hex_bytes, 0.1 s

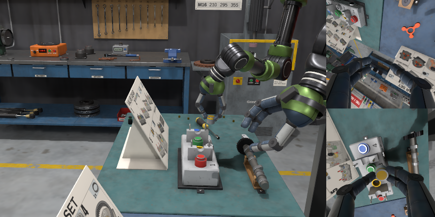R 180 391 1097, 0 100 1, 97 0 -23, 21, tips 0 -19 145, 12 19 147, -12 19 146. L 193 259 605, -60 72 36, -3 42 -90, 42, tips 0 30 145, 12 -29 147, -12 -29 147. Base. Camera 585, 0 32 95, 100 -1 0

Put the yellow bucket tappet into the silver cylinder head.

70179282F803806752F41800800800800800800800800800800800800800800800AAB800800800800800800800800800800800800
